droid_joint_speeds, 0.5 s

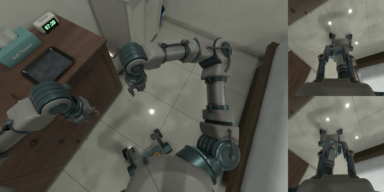R joints 128 36 -80 113 112 -102 79, 452 -110 890, -1 1 -100, 3 -100 -1, 36. L joints 131 38 -84 114 113 -100 81, 449 114 889, 0 -1 -100, 2 -100 1, 35. Torso joints 113. Base. Camera 255 -32 1370, 31 -18 -93, -51 -86 0

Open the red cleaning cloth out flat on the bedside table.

[0.00, 0.00, 0.00, -0.01, 0.00, 0.00, 0.00, 0.62, 0.00, 0.00, 0.00, -0.01, 0.00, 0.00, -0.01, 0.63, 0.000, -0.289, 0.132, -0.407]
